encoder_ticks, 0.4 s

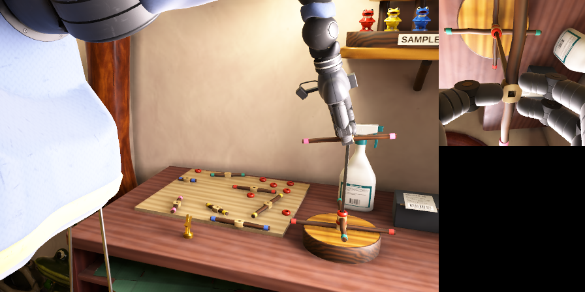R joints 123 61 -129 127 -79 -13 141, 650 -460 284, 26 -25 -93, 95 23 20, 15, tips 0 -21 159, 15 16 160, -15 17 160. Torso joints 773. Base. Camera -331 -591 524, 87 42 -27, 43 -90 0
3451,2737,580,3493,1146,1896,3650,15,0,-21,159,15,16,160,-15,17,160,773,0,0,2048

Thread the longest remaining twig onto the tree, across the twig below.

3445,2736,580,3492,1150,1891,3651,0,0,-18,157,15,13,159,-15,14,159,773,0,0,2048
